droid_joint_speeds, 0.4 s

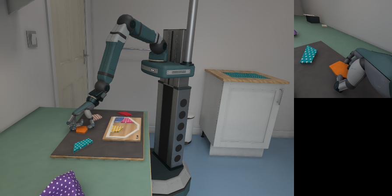R joints -25 65 92 -23 44, 636 309 9, 6 49 -87, 99 -15 -1, 27, tips 16 18 107, 16 76 107, 6 43 71. Torso joints 702. Base. Camera 788 1168 434, -47 -83 -29, -88 48 5

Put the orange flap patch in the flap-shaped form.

[0.00, 0.03, 0.12, -0.37, 0.39, 0.87, 0.002, 0.009, -0.004, 0.001, -0.011, -0.006, 0.000, 0.000, -0.007, 0.000, 0.000, 0.000, 0.000]
